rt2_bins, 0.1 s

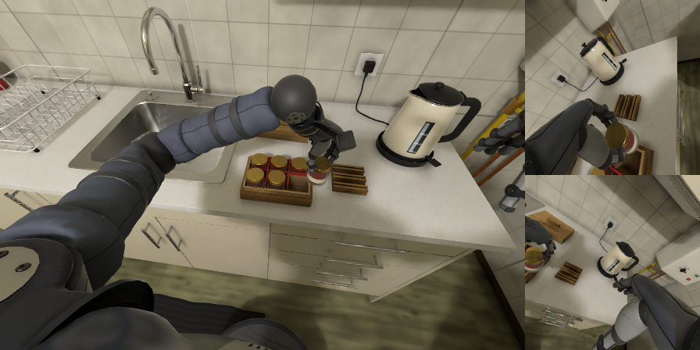R 441 -221 292, 0 0 -100, 100 0 0, 96, tips 15 -12 123, 21 106 124, 4 106 125, -13 107 122, -28 104 102. L 514 22 151, 0 0 -100, -84 55 0, 41, tips 15 -17 125, 24 -74 125, 6 -73 126, -10 -42 56, -22 -42 51. Camera 123 27 531, 61 23 -76, 35 -94 0

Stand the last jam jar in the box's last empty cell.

0 128 128 128 128 128 128 0 128 128 128 128 128 128 128 128 128 128 128 128 128 128 128 128 137 127 128 127 130 185 128 128 128 128 128 128 128 128 128 128 128 128 128 128 128
